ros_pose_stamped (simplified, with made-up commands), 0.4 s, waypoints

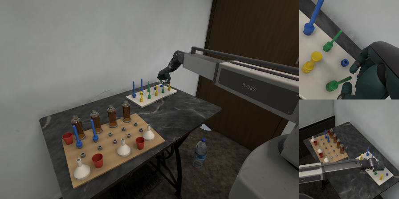R 855 -49 88, -2 -2 -100, 95 32 -3, 6, tips 17 30 104, 18 66 105, 7 37 86, -8 32 78, -18 33 69. Base. Camera 14 493 499, 78 -40 -48, -45 -89 1
pose: {position: {x: 0.8546, y: -0.0493, z: 0.0875}, orientation: {x: -0.582, y: -0.813, z: 0.014, w: 0.003}}
gripper: {position: 0.0059}
thumb: {thumb_x: 0.0173, thumb_y: 0.0302, thumb_z: 0.1037}
index: {index_x: 0.0179, index_y: 0.0655, index_z: 0.1046}
middle: {middle_x: 0.0067, middle_y: 0.0366, middle_z: 0.0862}
ring: {ring_x: -0.0085, ring_y: 0.0316, ring_z: 0.0780}
little: {little_x: -0.0181, little_y: 0.0326, little_z: 0.0690}
base: {forward: 0.0000, left: 0.0000, turn_left: 0.000}

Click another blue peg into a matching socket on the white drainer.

pose: {position: {x: 0.8155, y: 0.0224, z: 0.1240}, orientation: {x: -0.582, y: -0.813, z: 0.014, w: 0.003}}
gripper: {position: 0.0062}
thumb: {thumb_x: 0.0174, thumb_y: 0.0300, thumb_z: 0.1038}
index: {index_x: 0.0177, index_y: 0.0658, index_z: 0.1045}
middle: {middle_x: 0.0067, middle_y: 0.0359, middle_z: 0.0857}
ring: {ring_x: -0.0085, ring_y: 0.0316, ring_z: 0.0782}
little: {little_x: -0.0180, little_y: 0.0322, little_z: 0.0705}
base: {forward: 0.0000, left: 0.0001, turn_left: 0.000}
